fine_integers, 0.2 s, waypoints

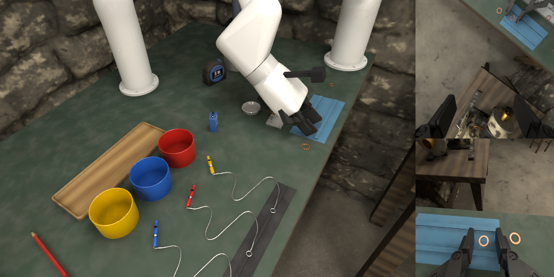R 352 108 31, 41 62 -67, 83 -55 0, 36. L 453 324 229, 6 -15 -99, -100 2 -7, 89. Camera 834 -130 470, -72 0 -69, 8 99 -9
35238,10819,3103,-22547,-12112,-10090,3588,45283,32420,22923,21409,-22038,2344,8900

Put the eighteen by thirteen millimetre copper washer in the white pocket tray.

35226,10804,2779,-22536,-12121,-10103,3588,45277,32423,22927,21409,-22038,2345,8900
